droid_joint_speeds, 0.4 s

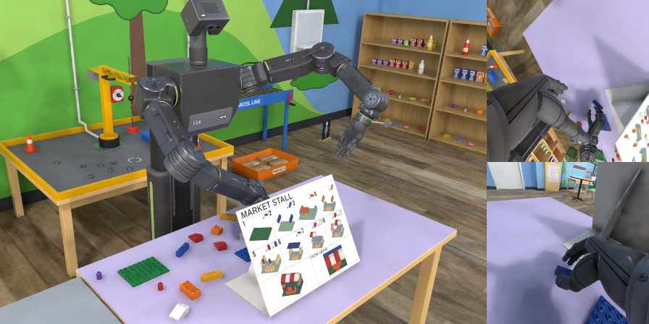R joints 68 17 -119 94 6 -29 121, 415 97 53, -21 46 -86, 91 41 0, 30, tips 13 18 104, 20 61 105, 5 61 105, -9 34 55, -18 33 50. L joints 122 50 -146 80 141 -81 120, 497 311 301, 2 -80 -60, 53 -50 69, 81, tips 13 10 103, 18 -89 104, 3 -90 105, -11 -90 102, -24 -88 86. Torso joints 774. Base. Camera 1355 -1003 865, -67 64 -37, 68 73 3

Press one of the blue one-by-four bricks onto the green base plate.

[0.00, 0.00, 0.00, -0.01, 0.01, 0.01, -0.01, 0.62, 0.000, 0.000, 0.000, 0.000, 0.000, 0.000, 0.000, 0.000, 0.000, 0.000, 0.000, 0.000, 0.000, 0.000, 0.000, 0.00, 0.00, 0.00, 0.00, 0.00, 0.00, 0.00, 0.00, 0.000, 0.000, 0.000, 0.000, 0.000, 0.000, 0.000, 0.000, 0.000, 0.000, 0.000, 0.000, 0.000, 0.000, 0.000, 0.000, 0.000, 0.000, 0.000]
